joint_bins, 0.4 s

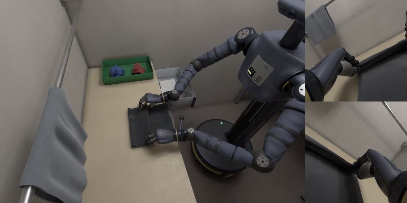R joints 43 20 -63 76 -37 -48 88, 725 -91 842, 71 -1 -70, 70 0 71, 0, tips 16 40 123, 22 52 126, 4 51 125, -13 47 122, -28 49 110. L joints 48 32 -72 81 -37 -38 107, 713 122 842, 70 -19 -69, -70 0 -71, 0, tips 14 -39 125, 22 -52 126, 5 -48 126, -13 -47 122, -27 -49 109. Torso joints 665. Base. Camera 779 529 1636, -13 -63 -76, -98 20 0

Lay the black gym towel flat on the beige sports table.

123 130 128 133 125 125 130 0 128 128 128 128 128 128 128 128 128 128 128 128 128 128 128 126 131 124 133 124 123 133 0 128 128 128 128 128 128 128 128 128 128 128 128 128 128 128 128 128 128 128
